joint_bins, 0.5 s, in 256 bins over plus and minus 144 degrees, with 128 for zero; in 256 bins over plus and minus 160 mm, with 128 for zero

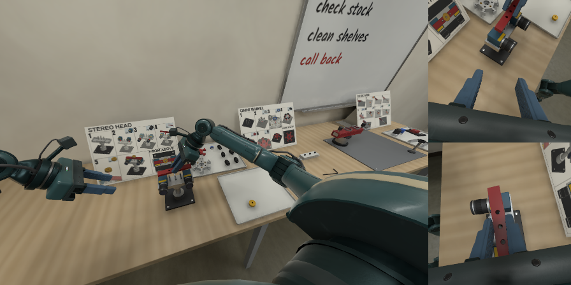R joints 49 37 -41 90 82 -78 135, 537 -133 190, 16 61 -77, 98 -20 5, 19. L joints 51 27 -35 94 -100 89 -36, 514 71 249, 9 -66 -75, -99 -13 0, 50. Torso joints 448. Base. Camera 104 -47 594, 70 -44 -56, -53 -85 0

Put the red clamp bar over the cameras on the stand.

128 128 127 127 128 129 130 3 128 128 128 128 128 128 128 117 128 128 128 128
